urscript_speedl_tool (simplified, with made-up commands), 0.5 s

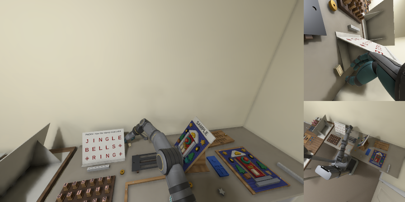R -174 586 598, -20 88 44, -91 0 -42, 29, tips 13 19 104, 20 60 105, 5 60 105. Base. Camera 643, 0 39 92, 100 0 0

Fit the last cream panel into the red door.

speedl(in_tool([-0.010, -0.019, -0.046, 0.14, 0.08, 0.28]), a=5)
rq_move(135)
set_thumb([0.001, -0.012, 0.000])
set_index([0.000, 0.012, 0.000])
set_middle([0.000, 0.012, 0.000])
set_base([0.000, 0.000, 0.000])
